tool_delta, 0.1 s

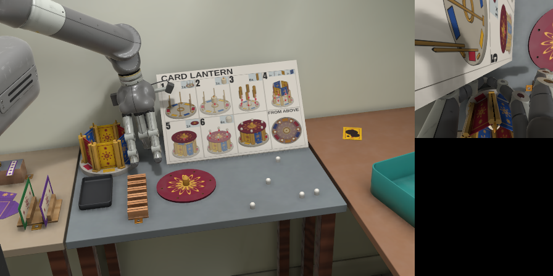R -199 641 1239, 13 99 4, 4 4 -100, 6, tips 0 -12 176, 30 115 166, 0 17 177, -30 115 164. Camera 688, -3 46 89, 100 6 0

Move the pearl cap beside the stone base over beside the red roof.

R503518471499500500494t500505498i500503498m500493498r500495503
